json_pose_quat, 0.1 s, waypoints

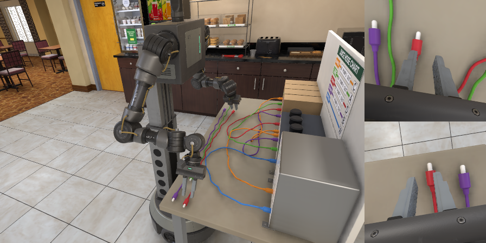R 289 -515 53, 1 -47 -88, -100 -7 3, 25. L 289 333 54, 10 44 -89, 98 -18 2, 25. Base. Camera 561 -1073 715, -39 79 -47, 91 41 -7
{"right": {"position": [0.289, -0.515, 0.053], "rotation": [0.178, 0.712, -0.659, 0.169], "gripper": 0.025}, "left": {"position": [0.289, 0.333, 0.054], "rotation": [0.141, -0.747, -0.623, -0.184], "gripper": 0.025}, "base": [0.000, 0.000, 0.000]}

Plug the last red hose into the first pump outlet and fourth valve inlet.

{"right": {"position": [0.279, -0.517, 0.051], "rotation": [0.167, 0.696, -0.678, 0.164]}, "left": {"position": [0.279, 0.351, 0.051], "rotation": [0.151, -0.735, -0.638, -0.176]}, "base": [0.001, 0.000, 0.001]}
